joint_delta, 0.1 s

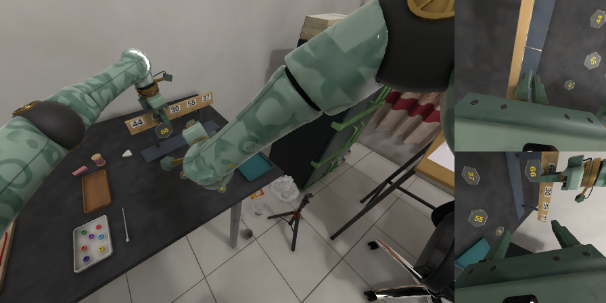R joints 134 -19 -134 101 -163 65 -173, 553 137 197, 84 33 -43, 23 50 83, 84. L joints 94 25 -71 33 111 -103 -5, 700 318 136, 12 -12 -99, -70 -72 0, 9. Torso joints 249. Camera 185 10 525, 69 9 -71, 13 -99 0

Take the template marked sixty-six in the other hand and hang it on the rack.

L517513507522516463528501
